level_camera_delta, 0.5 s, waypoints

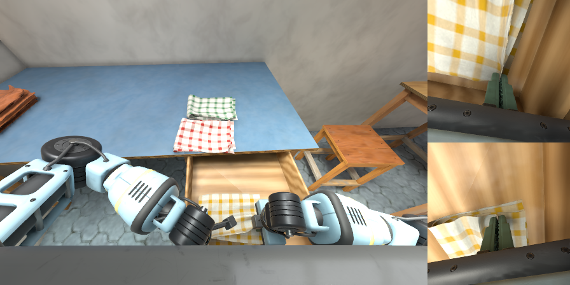R 154 558 75, -4 100 -1, 3 -1 -100, 3. L -34 541 42, 4 100 1, 5 0 -100, 3. Base. Head 0 52. Camera 1250, 0 78 62, 100 0 0

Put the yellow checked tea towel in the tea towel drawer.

R503487483500499500503 L500500500500500500503 E499499
